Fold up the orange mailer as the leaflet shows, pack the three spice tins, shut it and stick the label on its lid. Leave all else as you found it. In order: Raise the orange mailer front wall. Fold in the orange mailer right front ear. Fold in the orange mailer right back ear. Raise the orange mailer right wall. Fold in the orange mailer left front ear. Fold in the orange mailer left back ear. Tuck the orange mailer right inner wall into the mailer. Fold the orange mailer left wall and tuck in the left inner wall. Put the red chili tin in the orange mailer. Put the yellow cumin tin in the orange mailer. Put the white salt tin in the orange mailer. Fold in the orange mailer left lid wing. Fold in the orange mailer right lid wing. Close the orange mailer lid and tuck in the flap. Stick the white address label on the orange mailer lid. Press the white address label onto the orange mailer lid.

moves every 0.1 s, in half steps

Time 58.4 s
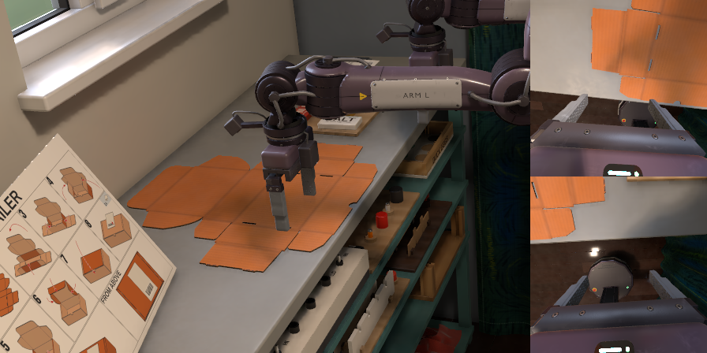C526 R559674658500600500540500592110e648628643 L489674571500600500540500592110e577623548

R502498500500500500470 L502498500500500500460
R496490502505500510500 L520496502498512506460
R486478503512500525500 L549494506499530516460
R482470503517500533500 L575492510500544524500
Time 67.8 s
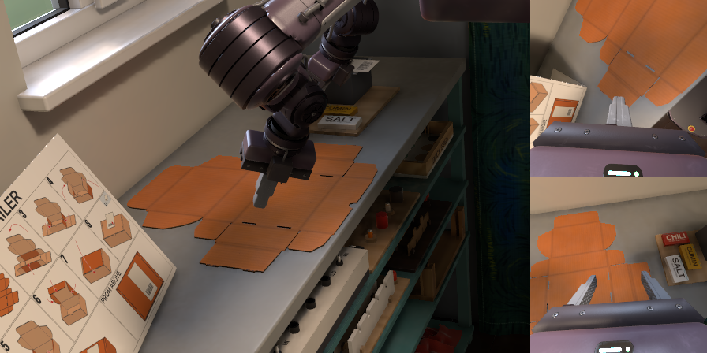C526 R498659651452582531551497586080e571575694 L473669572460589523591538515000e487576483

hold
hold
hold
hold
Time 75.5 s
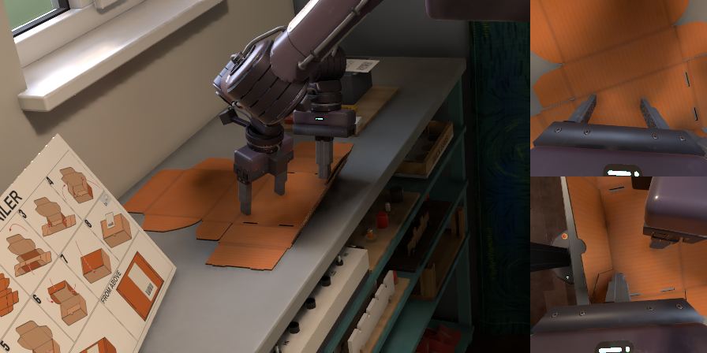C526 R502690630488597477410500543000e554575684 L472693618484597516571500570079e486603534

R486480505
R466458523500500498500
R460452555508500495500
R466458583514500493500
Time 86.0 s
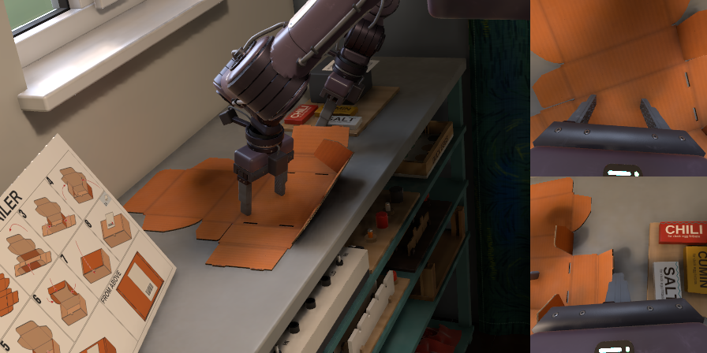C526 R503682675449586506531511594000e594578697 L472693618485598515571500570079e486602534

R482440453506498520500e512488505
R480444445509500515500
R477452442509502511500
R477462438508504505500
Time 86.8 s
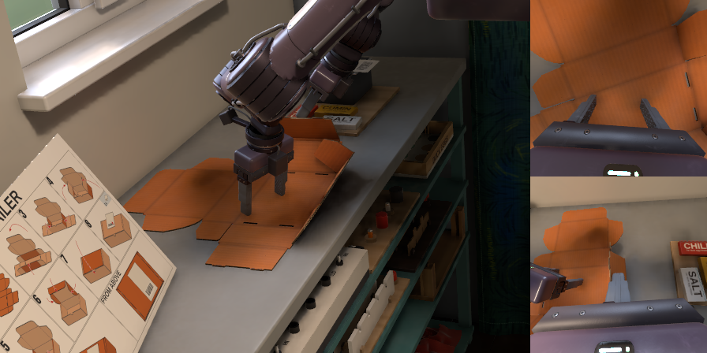C526 R494666653443580520536502593000e585582695 L472693618485598516571500570079e486603534

R495478482497502486500
R498466494496502480500
R498458496492500477500
R500460496490500475500
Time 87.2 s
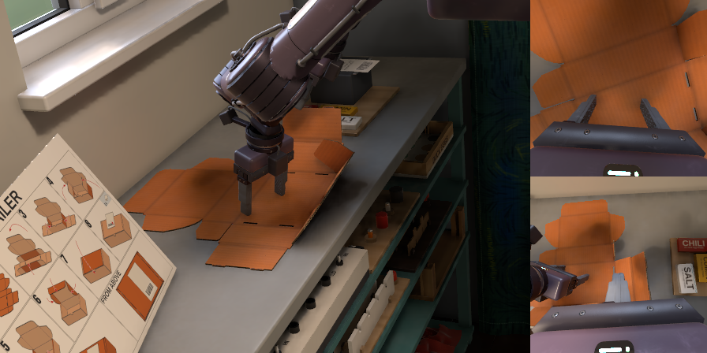C526 R493659651456588516536501593000e579584693 L472693618485598516571500570079e486603534

R502474500495502482500
R500488500499502492500
R500496500500500496500
hold
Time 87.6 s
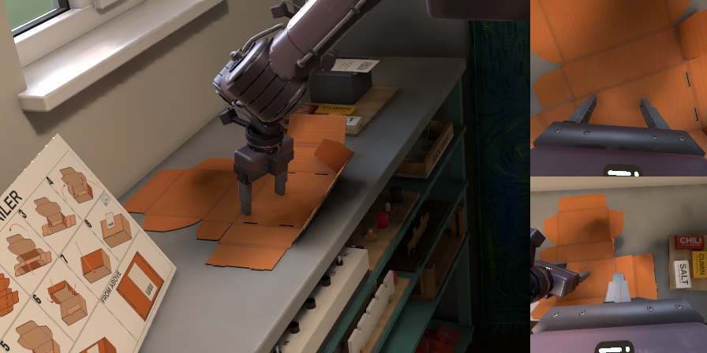C526 R493656651462591515537500593000e575584691 L472693618485598516571500570079e486603534

hold
hold
R500500500500500500540 L506492494498496498460
R500502496500498498540 L501458488498496498460
R491510481500488494540 L497432466500514500460
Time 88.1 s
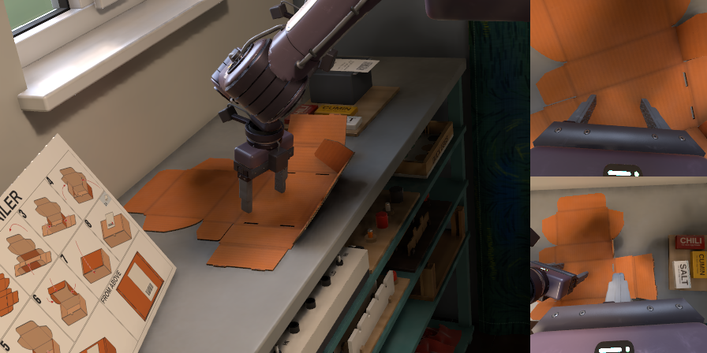C526 R493657651463592515536500593000e574584691 L472690617485598514570500572075e486602533

R481524463497478488540 L505436429500536500460
R470542446496468480540 L511464401500556500460
R461556435496460476540 L513488385500570500460
R463572437496466480540e430516445 L515500379500574500460
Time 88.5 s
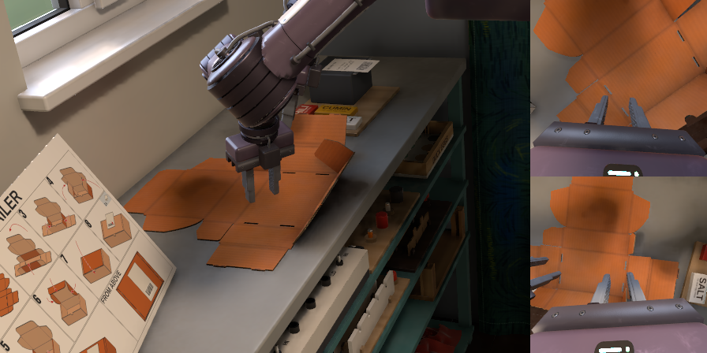C526 R486666641474596504513499599036e562587684 L474681598491598519592501539030e482595511

R472580446497478488530 L521502382502572500500
R485574461 L538506391502570500500
R496564476500498500500 L561512403502566500500e520456424
R501556490 L589522425504556500500e524470442
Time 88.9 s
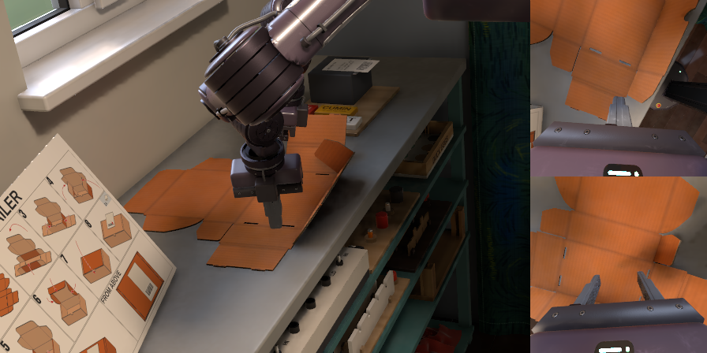C526 R481684631479598501503500600066e554594672 L484683571504597522598500481000e488582486

R504548500 L601530456506544500500e523492464
R504540502 L587532505504526498500
R502532502 L557526544502512498500
R500524502 L512516547502506500500
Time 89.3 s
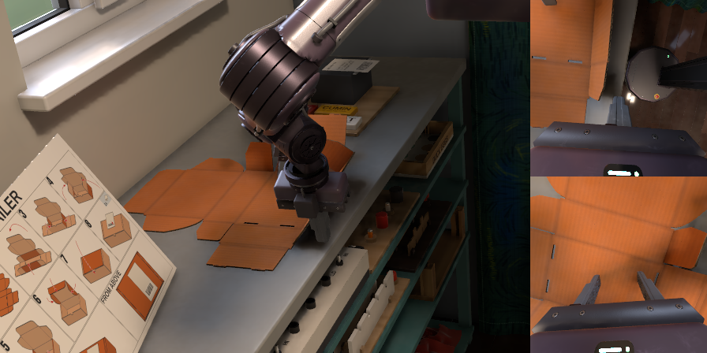C526 R481692631479598501503500600066e554596670 L499689572509597524593500464000e489587488

R502520502 L470506530
R502518500 L454500524
R502524500 L451500520
L448504524
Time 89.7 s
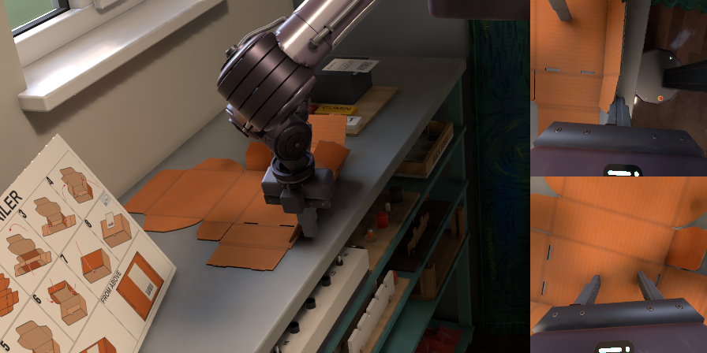C526 R481693631478598501503500600066e554596670 L492689578509596525593501463000e487588493

L448512524
L452516532
L461518543
L474518558
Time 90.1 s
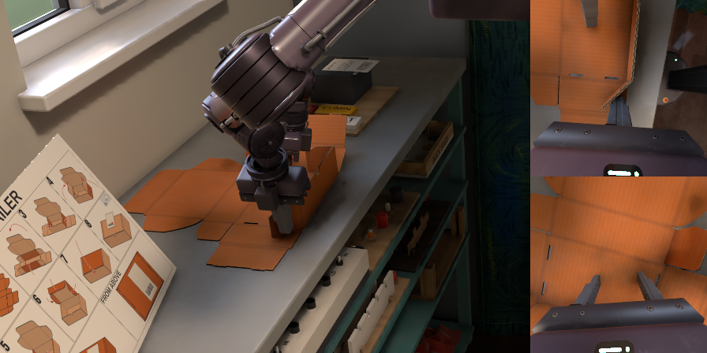C526 R481693631479598501503500600066e553596669 L482690584510596525593500463000e484591501

L489502567e485516563
L511498563e488512555
L530498554
L545498537
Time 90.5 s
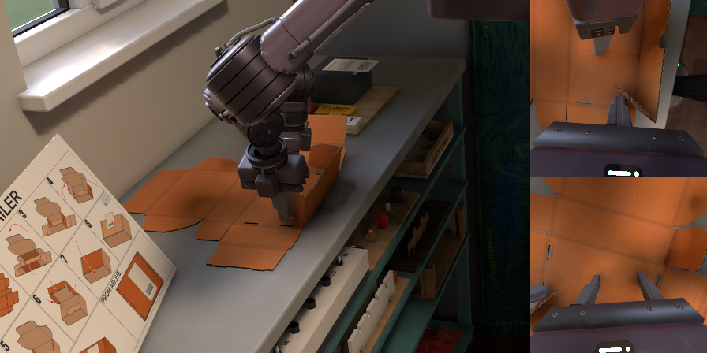C526 R481693631479598501503500600066e553596669 L484691598509597524593500463000e482595513

L550498520
L533500510
L510496505
L477478510
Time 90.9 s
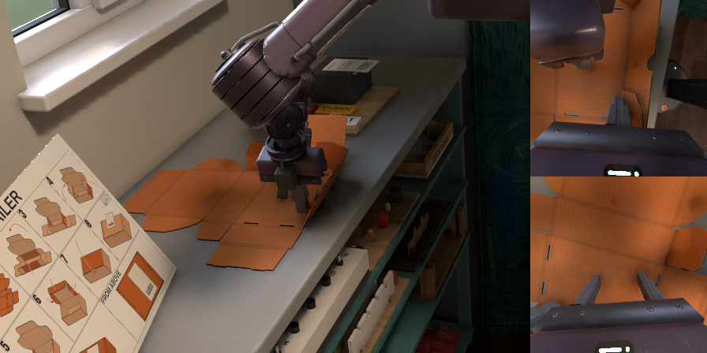C526 R481693631479598501503500600066e553596669 L491690601509597524593501463000e483596514

L445458510498500500500
L425452490492500503500
L413458468486500505500
L406474457481500508500
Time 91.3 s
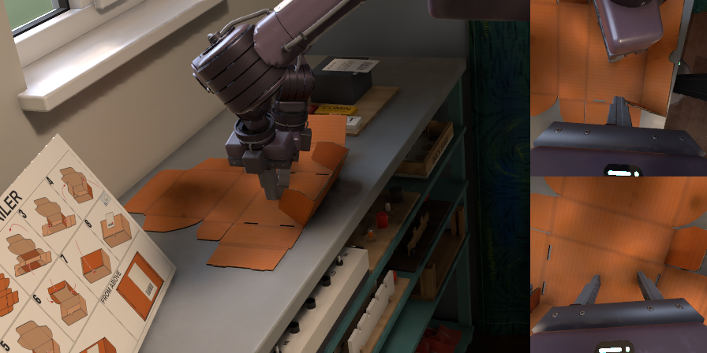C526 R481693631479598501503500600066e553596669 L476681599507598519593501463000e479591516

L402488455477500508500
L400504455473500508500
L404514457473500510500
L421524466477500510500
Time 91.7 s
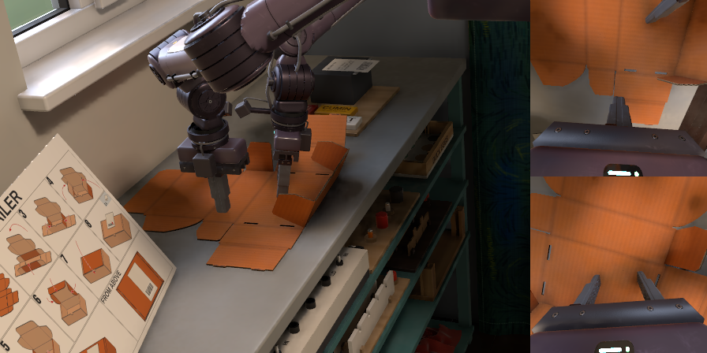C526 R481693631479598501503500600066e553596669 L454681590500600500593500463000e475586524

L442528476481500509500
L469518486488500505500
L488506495494500502500
L496502498
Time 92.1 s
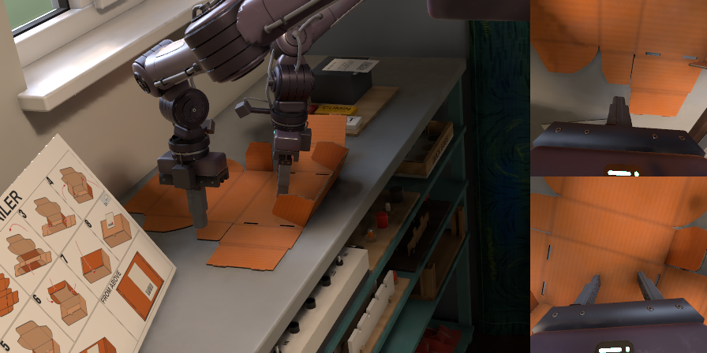C526 R481693631479598501503500600066e553596669 L446684586496599490593500463000e475586531

hold
hold
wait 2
L498502500
L498504500
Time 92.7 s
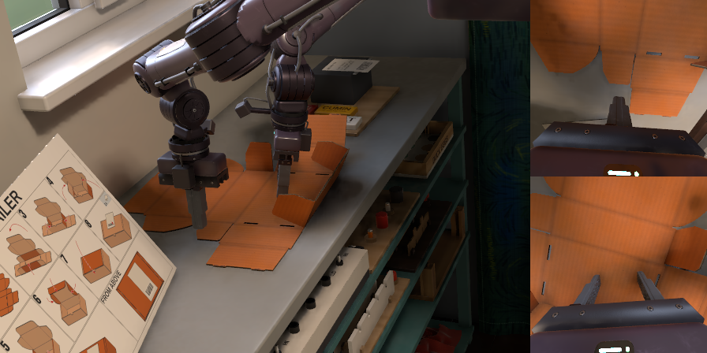C526 R481693631479598501503500600066e553596669 L445685586496599490593500463000e475586532

L498504500
hold
hold
L498516502498500502500
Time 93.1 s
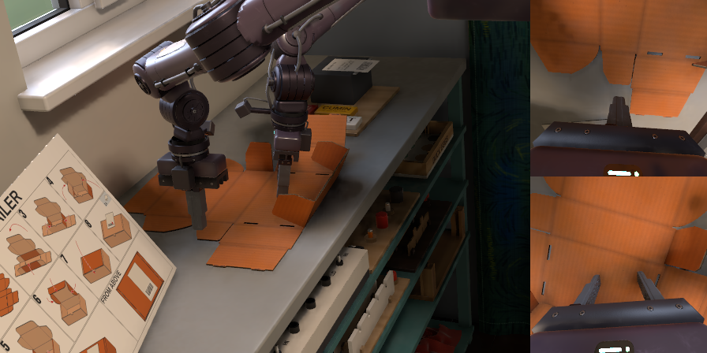C526 R481693631479598501503500600066e553596669 L445685586495599490593500463000e475586532

L498530502494500502500
L500534502
L500530504
L500526502
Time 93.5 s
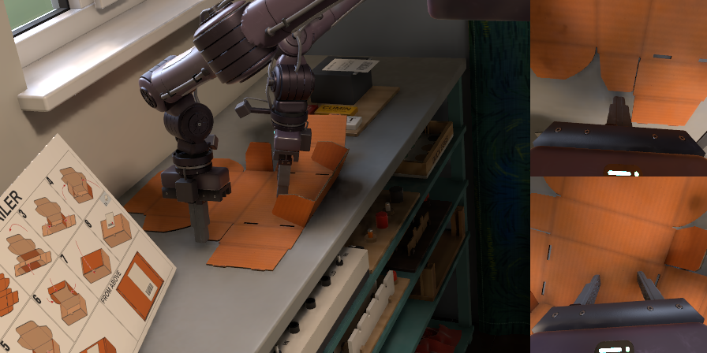C526 R481693631479598501503500600066e553596669 L445693587495599487593500463000e477589537

L500520504
L503510508
L505504512
L508504519500500500500
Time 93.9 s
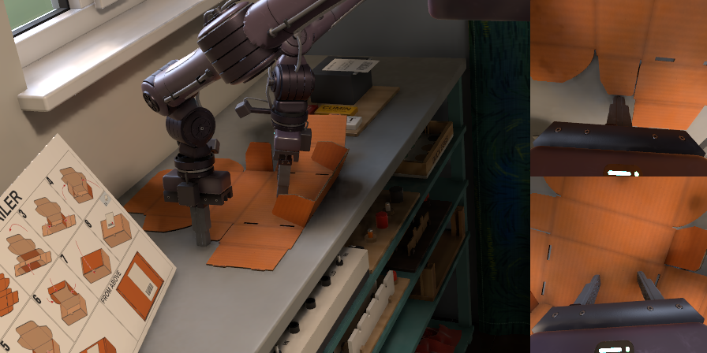C526 R481693631479598501503500600066e553596670 L445694588494599486593500464000e478590539

L510502525
L510496523
L508486519
L508476521
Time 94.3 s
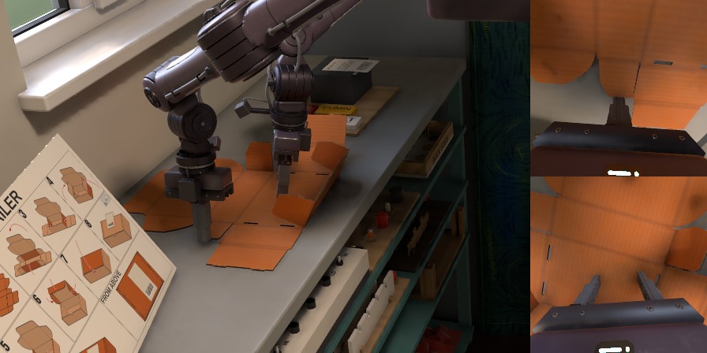C526 R481693631479598501503500600066e553596670 L446692589494599485593500464000e478590541

L510472525e492484499
L512470531512500495500
L515470535519500492500
L517474541527502490500
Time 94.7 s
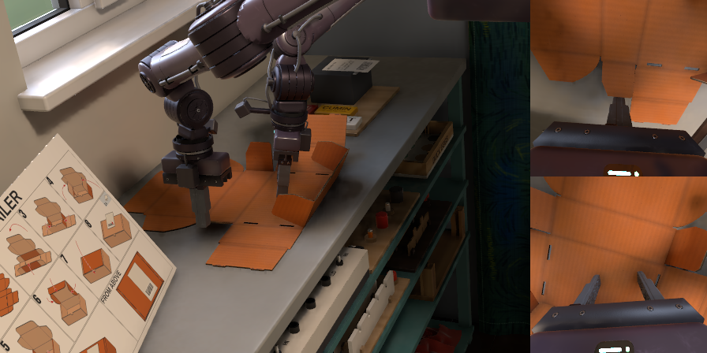C526 R481693631479598501503500600066e553596670 L447686592496600493593501464000e476587537

L519480545533502487500
L517486543533500485500
R504524500 L515492537531500488500
L513500537527500490500
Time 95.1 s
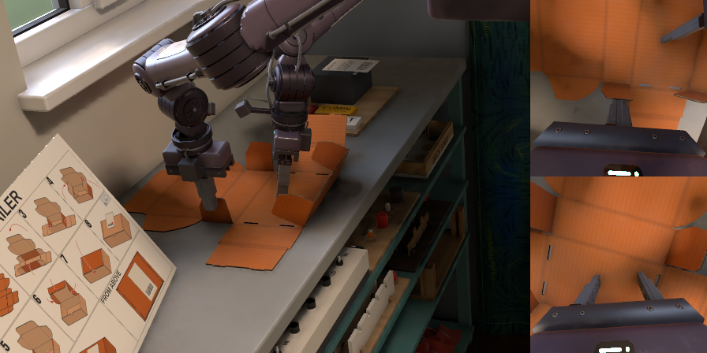C526 R481693631479598501503500600066e554597670 L450683601506599516593501464000e476588528

L515508539521500492500
L517514541514500495500
L515518537
L513524533
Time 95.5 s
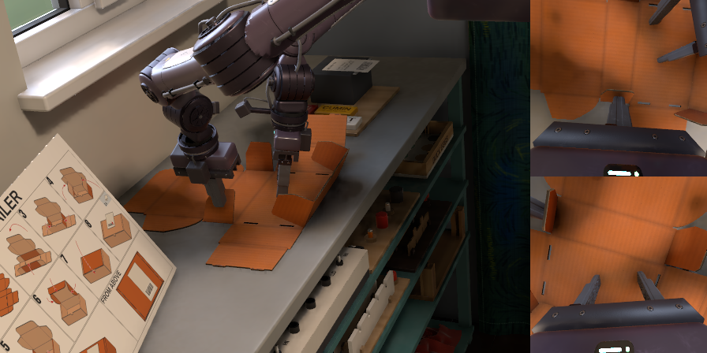C526 R481693631479598501503500600066e554597670 L454686609509597524593501464000e477591530

L510530529
L508530519
L505526512
L502514506
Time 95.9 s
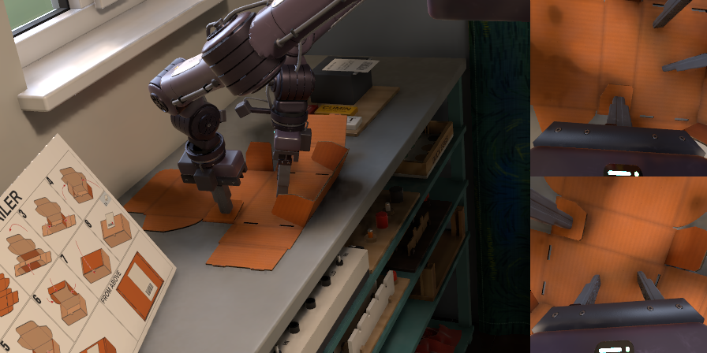C526 R481693631479598501503500600066e553597670 L455692613509597524593501464000e479593536

L500504502
hold
hold
L494492496496500500540
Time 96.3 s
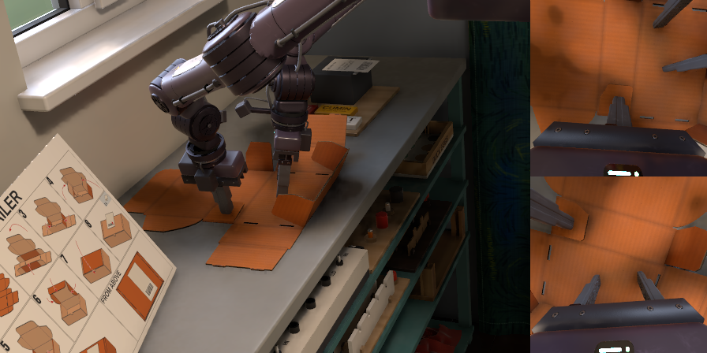C526 R481693631479598501503500600066e554597670 L455692613509597524593500464000e479593537

L489482491492500503540
L487478485490500505540
L486480479488500505540
L488484477488500503540
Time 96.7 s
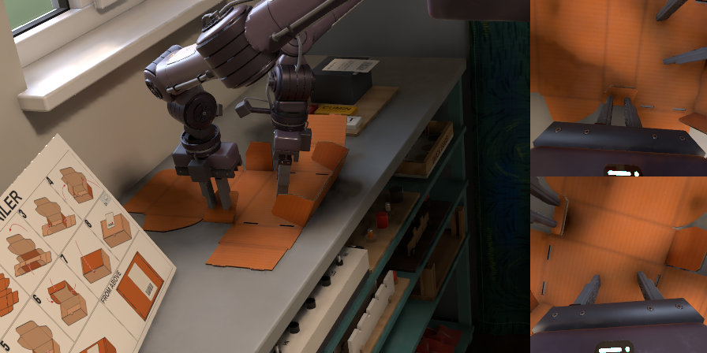C526 R481693631479598501503500600066e553597670 L452687609505599516593501464026e478591537

L490488479492500503540
L495494482496500500540
L495496486498500500540
L497498490500500500540
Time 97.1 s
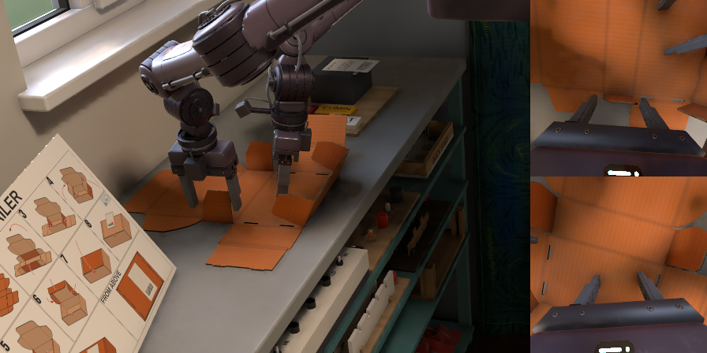C526 R481693631479598501503500600066e554597670 L451686606505599513593501464084e477589535

L499500492500500500533
L504502496
L508502497
L517500493
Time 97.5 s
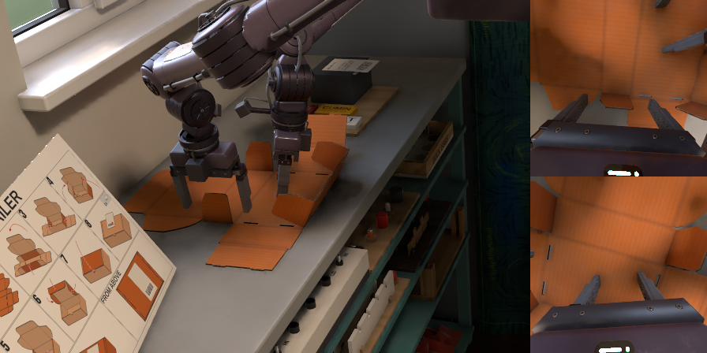C526 R481693631479598501503500600066e554597670 L453686605504599513593501464109e477590533

L525500490
L523500490500500498500
L521496492498500496500
L519486491498500494500
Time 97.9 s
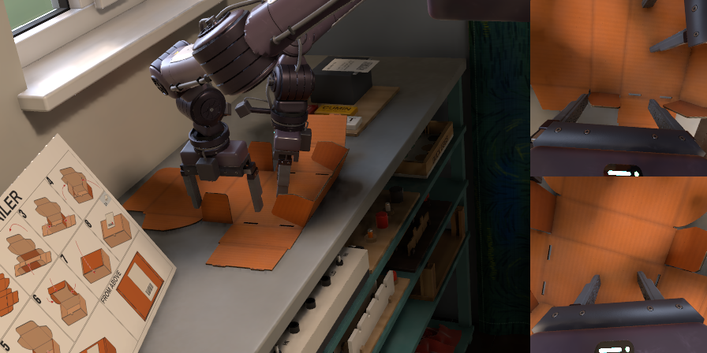C526 R481693631479598501503500600066e554597670 L458685603506599512593499464110e477590530

L521478490497500490500
L529474490495502488500
L535476487493502486500
L539478483493500483500e494488504
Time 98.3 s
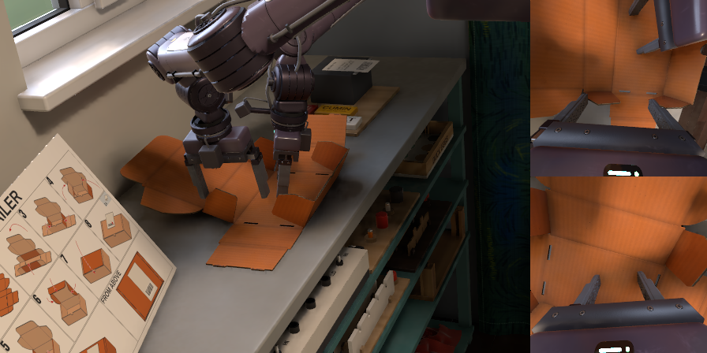C526 R481693631479598501503500600066e554596670 L462678601513599510593492464110e476589528

L541482483493502483500e492484505
L543492481495502486500e494486496
L543500481e497494488
L541506481
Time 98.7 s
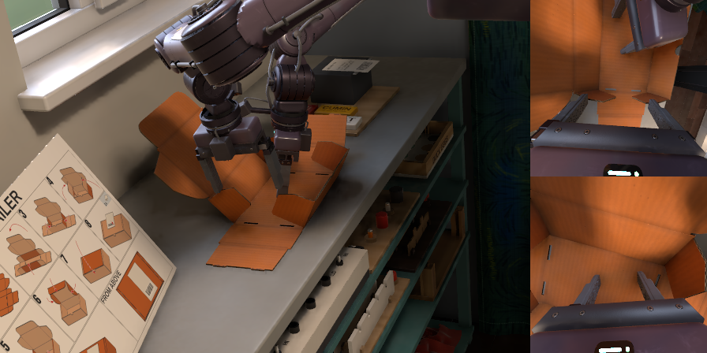C526 R481693631479598501503500600066e553596670 L469675598517598509592487464110e475585525

L539512483
L539518481498500496500
L539524481498500500500
L527526486498500502500
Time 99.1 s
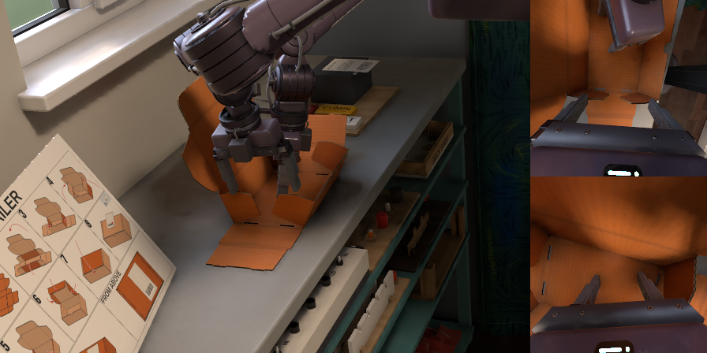C526 R481693631478598501503500600066e553596670 L476676596514599510593491464109e476586520

L513524491500500502500
L504518494500500500500
hold
hold
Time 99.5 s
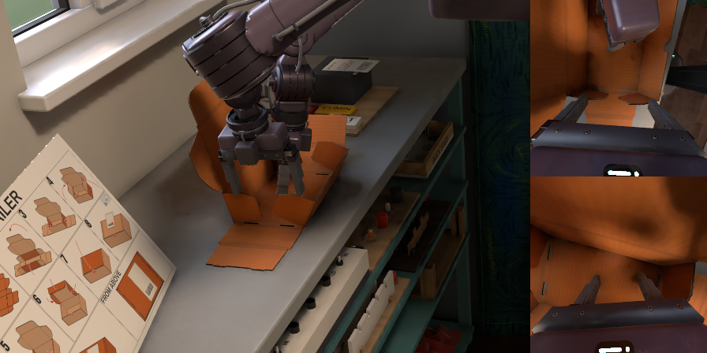C526 R481693631478598501503500600066e553596670 L477677595510599512593495464109e476587518

L502516498498500502460
L502518500503500510460
L502518504502500506460
L498520504
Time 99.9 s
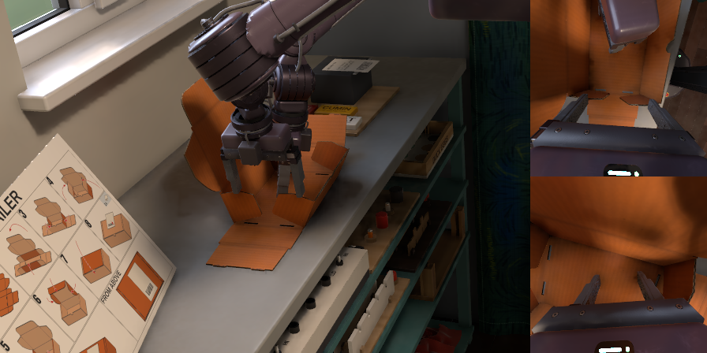C526 R481693631478598501503500600066e553596669 L476677596505599513593500464101e477587516

L494522506
R504520500 L496524506498500502462
R508496499500504500500 L496520504
R512464501500510502500e509488519 L494518504
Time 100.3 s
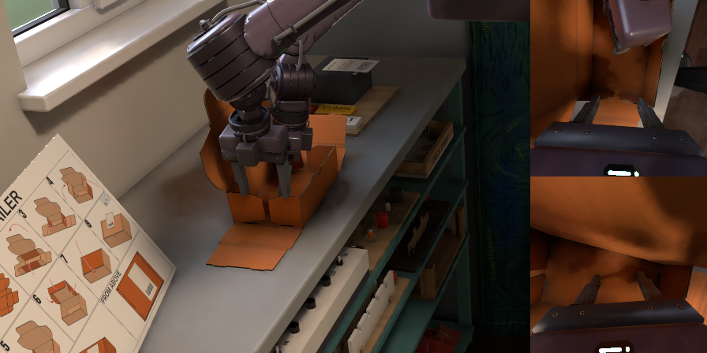C526 R482692631479598501505500600066e554597670 L475678598504599513593501464064e477588518

R512418501500514504500e513476533 L494520502
R517392513500518506500e519472541 L500518498
R527402544503524514500e542472555 L500516496
R536420579506526520500
